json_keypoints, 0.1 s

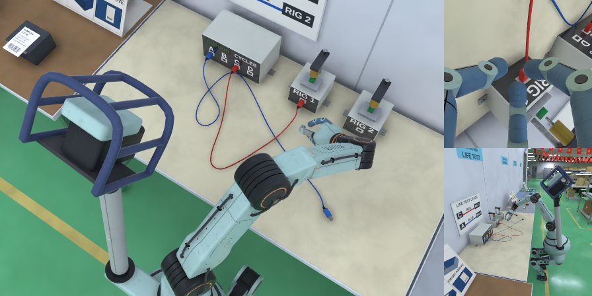R 560 -48 75, 31 71 -63, 32 55 77, 17, tips 0 -20 147, 13 7 146, -13 7 146. Base. Camera -175 -239 1355, 37 26 -89, 56 -83 -2
{"arm": {"points": [522.7, -133.1, 150.9, 554.2, -58.5, 60.4, 566.1, -37.9, 89.1], "thumb": [0.0, -19.6, 146.7], "index": [13.3, 7.3, 146.4], "middle": [-13.4, 7.4, 146.1]}, "base": [0.0, 0.0, 0.000]}

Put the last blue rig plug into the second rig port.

{"arm": {"points": [512.8, -144.9, 168.5, 527.5, -83.5, 64.8, 549.1, -62.2, 87.3], "thumb": [0.0, -20.1, 146.7], "index": [13.6, 7.4, 146.6], "middle": [-13.6, 7.7, 146.2]}, "base": [0.1, 0.0, 0.000]}
